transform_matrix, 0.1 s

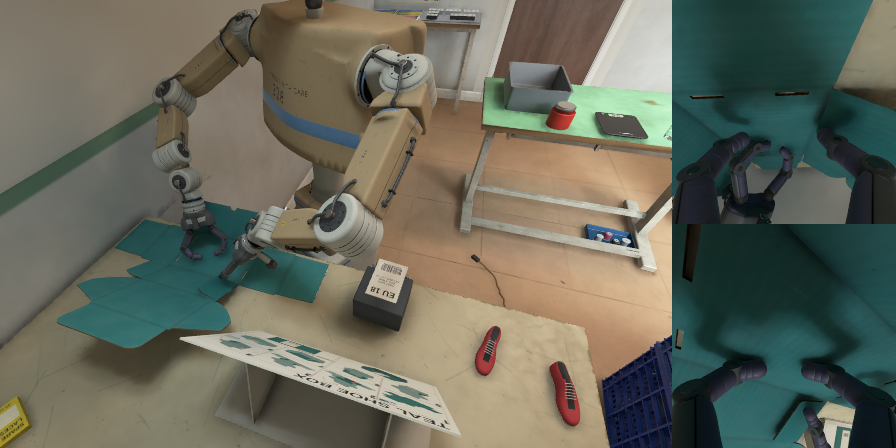R 420 -74 4, 22 44 -87, -90 45 0, 32, tips 0 -24 130, 0 24 130. L 386 14 32, 32 -56 -77, 87 50 0, 72, tips 0 44 146, 0 -45 146. Base. Camera 527 646 735, -46 -54 -70, -74 67 -3
right matrix: -0.388 -0.895 0.218 0.420 -0.780 0.445 0.440 -0.074 -0.491 0.001 -0.871 0.004; gripper: 0.032; thumb: 0.000 -0.024 0.130; index: 0.000 0.024 0.130
left matrix: -0.381 0.868 0.320 0.386 0.664 0.497 -0.559 0.014 -0.644 -0.001 -0.765 0.032; gripper: 0.072; thumb: 0.000 0.044 0.146; index: 0.000 -0.045 0.146
base: 0.000 0.000 0.000

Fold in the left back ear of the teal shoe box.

right matrix: -0.390 -0.895 0.217 0.419 -0.781 0.446 0.436 -0.074 -0.487 0.001 -0.873 -0.003; gripper: 0.046; thumb: 0.000 -0.030 0.133; index: 0.000 0.033 0.135
left matrix: -0.381 0.868 0.320 0.373 0.664 0.497 -0.558 0.019 -0.644 0.000 -0.765 0.041; gripper: 0.074; thumb: 0.000 0.046 0.146
